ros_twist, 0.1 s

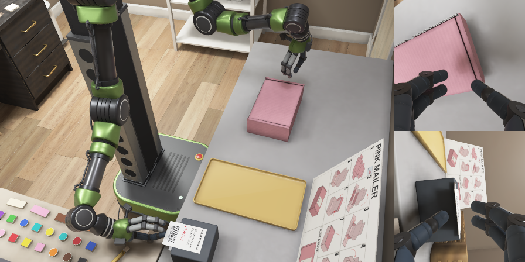R 352 -585 79, 95 30 0, 0 0 100, 31, tips 0 -24 145, 12 24 146, -12 24 146. L 584 140 146, -12 -21 -97, 46 85 -24, 32, tips 0 25 145, 12 -24 146, -12 -24 146. Base. Camera 715 -1003 1096, -29 60 -75, 93 35 -9

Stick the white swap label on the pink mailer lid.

right_twist: {linear: {x: 0.033, y: 0.002, z: 0.001}, angular: {x: 0.00, y: 0.00, z: 0.00}}
right_gripper: {position: 0.028}
right_thumb: {thumb_x: 0.000, thumb_y: 0.000, thumb_z: 0.000}
right_index: {index_x: 0.000, index_y: 0.000, index_z: 0.000}
right_middle: {middle_x: 0.000, middle_y: 0.000, middle_z: 0.000}
left_twist: {linear: {x: 0.000, y: 0.000, z: 0.000}, angular: {x: 0.00, y: 0.00, z: 0.00}}
left_gripper: {position: 0.032}
left_thumb: {thumb_x: 0.000, thumb_y: 0.000, thumb_z: 0.000}
left_index: {index_x: 0.000, index_y: 0.000, index_z: 0.000}
left_middle: {middle_x: 0.000, middle_y: 0.000, middle_z: 0.000}
cmd_vel: {linear: {x: 0.000, y: 0.000}, angular: {z: 0.00}}
